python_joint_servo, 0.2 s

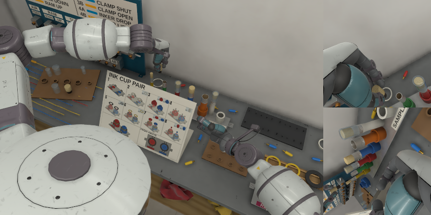R joints 90 58 -86 118 -56 16 -84, 631 3 190, -2 97 26, 45 24 -86, 11, tips 24 36 133, 26 80 136, 9 55 93. L joints 126 58 -98 112 62 -73 68, 752 261 246, 0 1 -100, -99 -15 0, 10, tips 21 -42 153, 34 -71 155, 9 -73 154. Torso joints 465. Base. Camera 40 -209 1059, 51 33 -80, 55 -84 1
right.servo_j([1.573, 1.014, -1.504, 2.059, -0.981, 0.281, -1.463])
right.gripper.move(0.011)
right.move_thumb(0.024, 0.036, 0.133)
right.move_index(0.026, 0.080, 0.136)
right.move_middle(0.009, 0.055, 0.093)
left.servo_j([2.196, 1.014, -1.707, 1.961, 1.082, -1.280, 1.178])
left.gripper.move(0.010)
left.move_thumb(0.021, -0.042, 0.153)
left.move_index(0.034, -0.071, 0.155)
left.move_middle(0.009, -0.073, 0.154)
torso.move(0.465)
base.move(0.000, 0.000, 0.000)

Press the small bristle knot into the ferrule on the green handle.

right.servo_j([1.582, 1.015, -1.509, 2.062, -0.985, 0.280, -1.455])
right.move_index(0.026, 0.080, 0.135)
left.servo_j([2.159, 1.004, -1.728, 1.959, 1.034, -1.238, 1.207])
left.gripper.move(0.000)
left.move_thumb(0.022, -0.050, 0.151)
left.move_index(0.033, -0.066, 0.153)
left.move_middle(0.009, -0.070, 0.153)
torso.move(0.464)
